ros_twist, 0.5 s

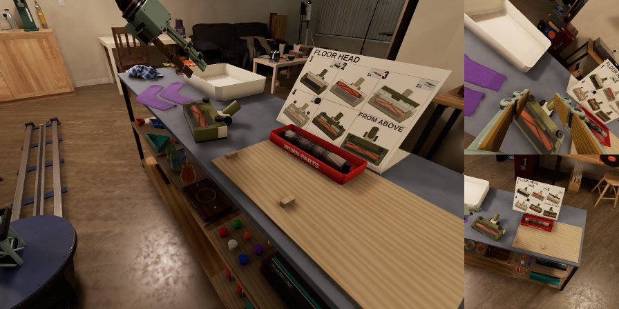R 855 -162 196, 66 -13 -74, 33 -83 44, 70. Base. Camera 486 -966 391, 47 68 -56, 83 -56 1

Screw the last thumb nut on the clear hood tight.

finished: true
